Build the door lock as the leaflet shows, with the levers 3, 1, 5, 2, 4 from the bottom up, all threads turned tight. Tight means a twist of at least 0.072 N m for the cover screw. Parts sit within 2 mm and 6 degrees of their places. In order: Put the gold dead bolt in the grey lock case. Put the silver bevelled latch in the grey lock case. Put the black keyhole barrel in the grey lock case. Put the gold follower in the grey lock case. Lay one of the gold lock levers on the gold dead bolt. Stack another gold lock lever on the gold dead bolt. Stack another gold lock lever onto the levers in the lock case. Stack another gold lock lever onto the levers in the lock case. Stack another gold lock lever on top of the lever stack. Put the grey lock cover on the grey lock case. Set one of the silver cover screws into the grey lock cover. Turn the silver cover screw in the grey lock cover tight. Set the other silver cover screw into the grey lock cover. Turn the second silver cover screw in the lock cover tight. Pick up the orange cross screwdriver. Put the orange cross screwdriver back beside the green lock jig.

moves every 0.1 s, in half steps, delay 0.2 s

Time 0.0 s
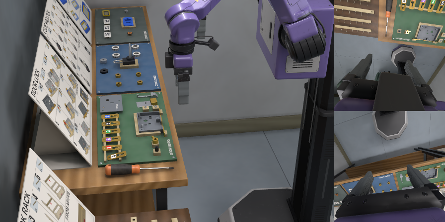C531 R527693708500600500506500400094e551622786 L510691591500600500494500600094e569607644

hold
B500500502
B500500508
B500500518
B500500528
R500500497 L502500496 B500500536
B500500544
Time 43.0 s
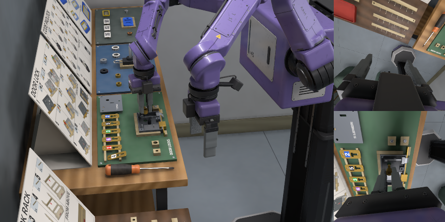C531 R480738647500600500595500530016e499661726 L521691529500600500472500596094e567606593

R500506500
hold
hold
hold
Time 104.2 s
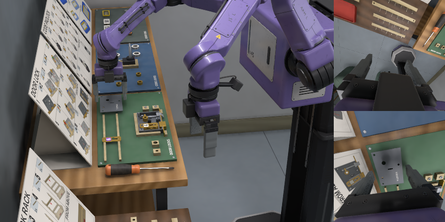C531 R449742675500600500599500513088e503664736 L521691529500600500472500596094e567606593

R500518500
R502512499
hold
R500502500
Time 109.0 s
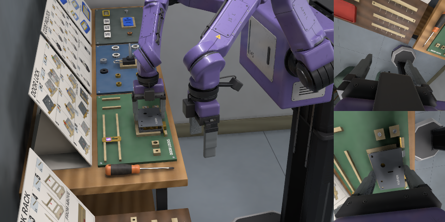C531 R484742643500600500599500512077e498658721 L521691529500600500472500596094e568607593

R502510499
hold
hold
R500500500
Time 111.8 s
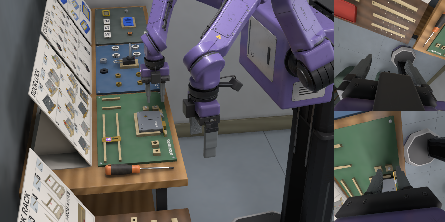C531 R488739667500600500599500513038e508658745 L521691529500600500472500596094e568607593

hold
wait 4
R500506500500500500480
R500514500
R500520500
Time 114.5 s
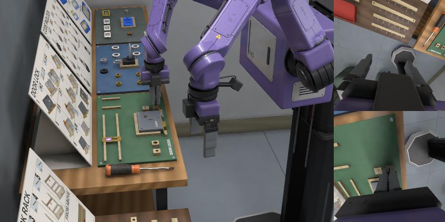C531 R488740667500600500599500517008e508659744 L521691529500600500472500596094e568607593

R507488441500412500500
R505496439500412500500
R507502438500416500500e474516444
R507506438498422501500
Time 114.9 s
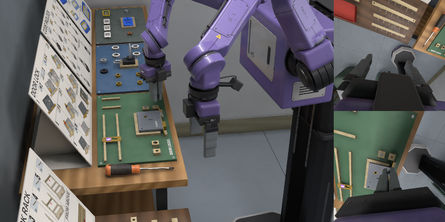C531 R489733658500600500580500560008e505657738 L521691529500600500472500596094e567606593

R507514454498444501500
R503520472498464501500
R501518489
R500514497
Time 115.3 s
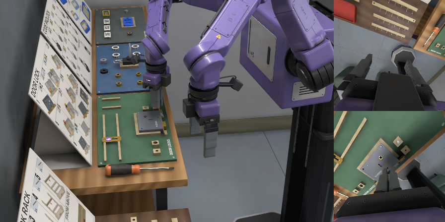C531 R490734648500600500545500589008e500660729 L521691529500600500472500596094e567606593

R501508502
hold
R500502500
hold
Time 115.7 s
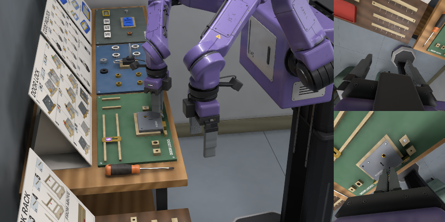C531 R491737647500600500539500592008e500661728 L521691529500600500472500596094e567606593

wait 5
R501506502
R501514502
R501520502
R501520502
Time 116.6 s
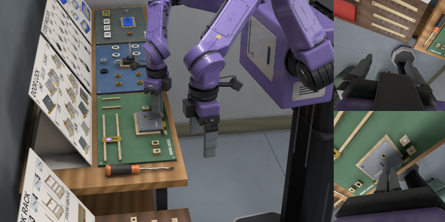C531 R490737647500600500539500592008e500662728 L521691529500600500472500596094e567606593

R500516500
R502514499
R500510500
R500508500
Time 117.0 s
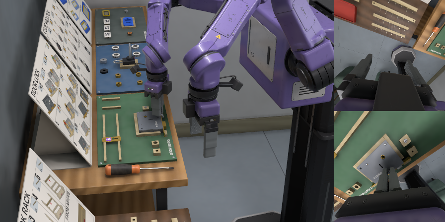C531 R491740647500600500539500592008e499663727 L521691529500600500472500596094e567606593

hold
R500504500
hold
hold
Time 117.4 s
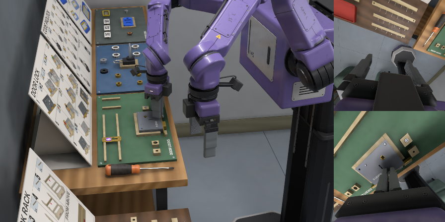C531 R491742647500600500539500592008e499664727 L521691529500600500472500596094e567606593

hold
R500502500
R500504500
hold
R500502500500508500500e500510503
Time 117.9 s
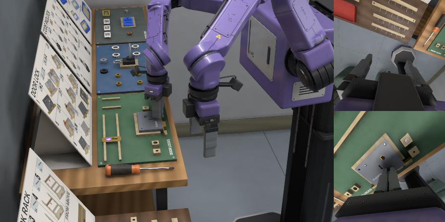C531 R491742647500600500539500592008e499664727 L521691529500600500472500596094e567606593

R501502502499546498500
R501502502499590498500
R500502500499624498500e501472492
R500502500502636499500
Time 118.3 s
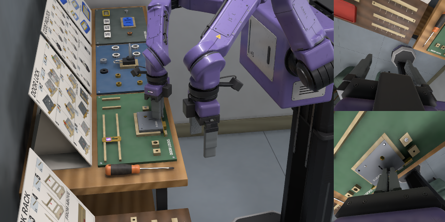C531 R491743647500600500545500589008e499665727 L521691529500600500472500596094e567606593

R500502500502638499500e501472492
R500502500500638500500
R500502500500640500500e501474489
R500502500500640500500
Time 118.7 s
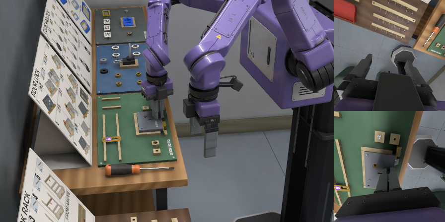C531 R491743647500600500594500534008e499659725 L522691529500600500472500596094e568607593

R500502500499640498500e504468489
R500500500500638500500
R500500500500638500500e505466483
R500500500500638500500
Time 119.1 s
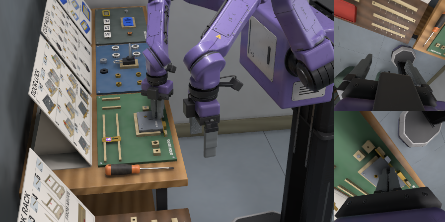C531 R491743647500600499589500454008e500654723 L521691529500600500472500596094e567607593

R500500500498640501500e507466479
R498500501498640501500
R498500501500638500500e510462474
R498500501500638500500
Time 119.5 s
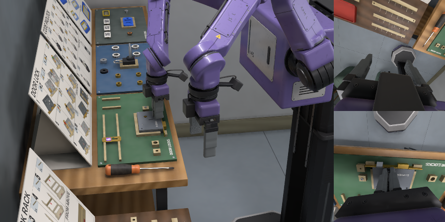C531 R491743647499600500526500404008e501647720 L521691529500600500472500596094e567606593

R498500501500638500500e514460469
R500500503500632500500
R498500501500594500500e510474477
hold
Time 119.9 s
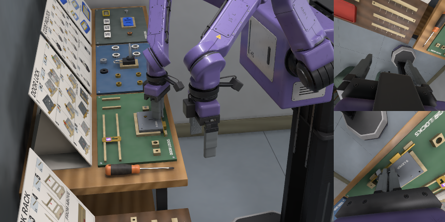C531 R491743647499600500447500415008e503640715 L522691529500600500472500596094e568607593

R498500501501514502500
hold
hold
R500500500500450500510e492518516
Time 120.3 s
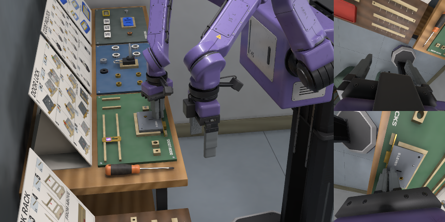C531 R491743647500600500417500444008e504637712 L522691529500600500472500596094e567606593

R500500500500400500506
R500500500499360498500e483548539
R500500503500352500500
R501500502500352500500e487550536
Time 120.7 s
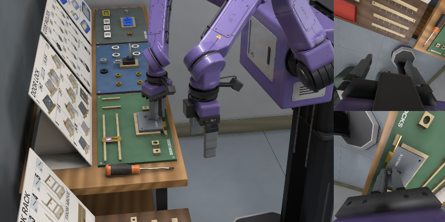C531 R491743647500600500432500426016e503639714 L521691529500600500472500596094e567606593

R500500500500350500500
R502502499500350500500e490548526
R500500500500350500500
R500500500500350500500e493542523
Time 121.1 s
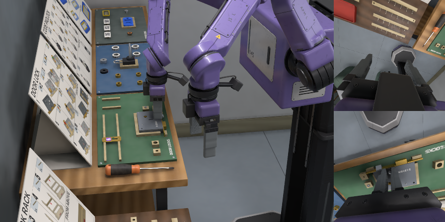C531 R491743647499600500514500401014e501647720 L521691529500600500472500596094e567607593

R500500500500350500500
R500500500500350500500e495544517
R500500500500350500500
R500500500500350500500e497540515
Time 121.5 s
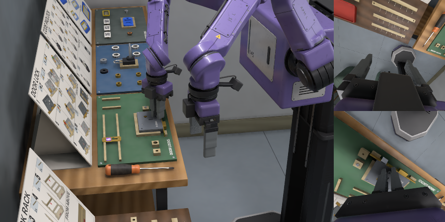C531 R491743647500600499586500448014e500654723 L521691529500600500472500596094e567606593

R500500500501350502500
R500502500501350502500e497536510
R500500500501350502500
R500500500500350500500e500536513
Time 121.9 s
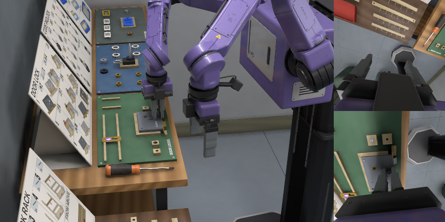C531 R491743647500600500594500534014e499660726 L521691529500600500472500596094e568606593

R500500500500350500500
R500500500500350500500e501534507
R500500500500350500500
R500500500500350500500e501530507
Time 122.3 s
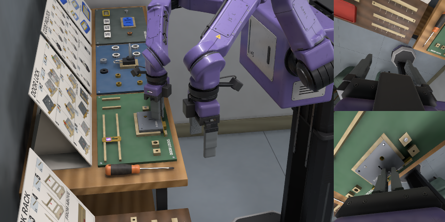C531 R491743647500600500532500595014e499666727 L521691529500600500472500596094e567606593

R500500500500350500500e502532506 Le503502500
R500500500500350500500
R500500500500350500500e502530503
R501500502500350500500
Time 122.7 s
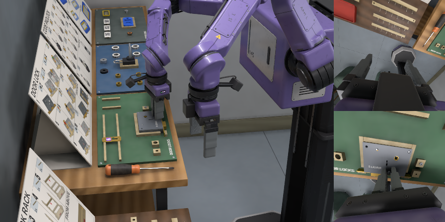C531 R491743647500600500447500585014e499670728 L521691529500600500472500596094e568607593

R500500500500358500500e504530505
R500500500500400500500
R500500500500448500500
R500500500
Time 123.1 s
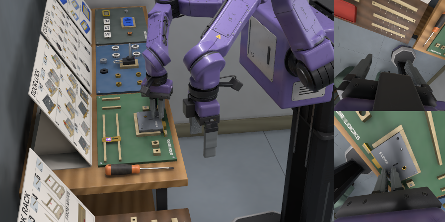C531 R491743647500600500401500512014e500675729 L521691529500600500472500596094e568606593

hold
hold
R500500500500550500486
R500500500500598500500e498482497
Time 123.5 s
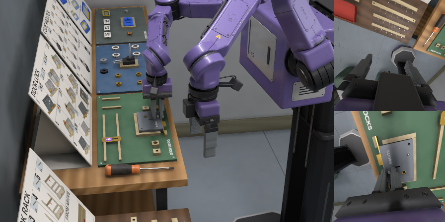C531 R491743647500600500401500489014e500677730 L521691529500600500472500596094e568606593

R500500500500638500500
R500500500500648500500e498476497
R500500500500650500500
R500500500500652500500e498476497
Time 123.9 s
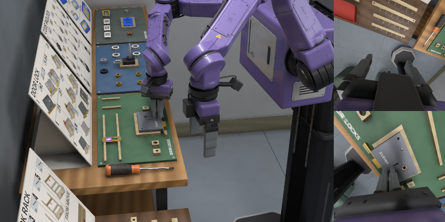C531 R491743647500600500406500533008e500674729 L521691529500600500472500596094e568606593

R500500500500650500500
R498500501498650501500e499474496
R498500501500650500500
R498500501500650500500e499472493
